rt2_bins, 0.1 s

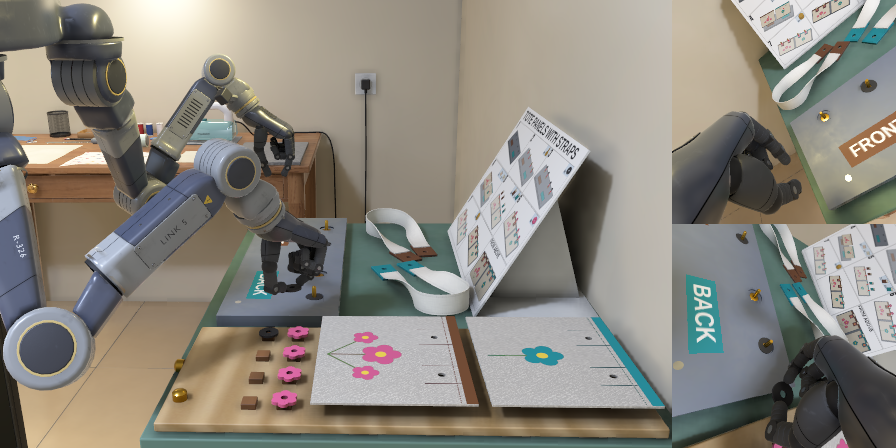R 457 -58 61, 4 -5 -100, 64 76 -1, 13, tips 18 27 107, 18 65 108, 7 45 62, -10 42 56, -22 42 51. L 372 441 127, 1 0 -100, -100 0 -1, 10, tips 16 -29 125, 15 -64 126, 7 -44 74, -10 -41 66, -22 -39 60. Base. Camera 567 -1020 473, -5 95 -30, 100 4 -1

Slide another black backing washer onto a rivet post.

0 131 145 128 127 128 128 255 128 128 128 128 128 128 128 128 128 128 128 128 128 128 128 128 128 128 128 128 128 230 128 128 128 128 128 128 128 128 128 128 128 128 128 128 128 128 128 128
